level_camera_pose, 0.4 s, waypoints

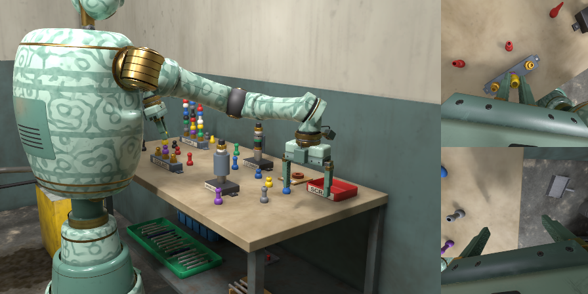R 226 404 1121, 0 100 0, 76 0 -64, 110. L -209 377 1622, 33 94 -6, -17 0 -99, 18. Base. Camera 1347, 0 25 97, 100 1 0
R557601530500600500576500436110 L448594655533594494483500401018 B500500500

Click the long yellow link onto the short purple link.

L448599655533594494483500401000
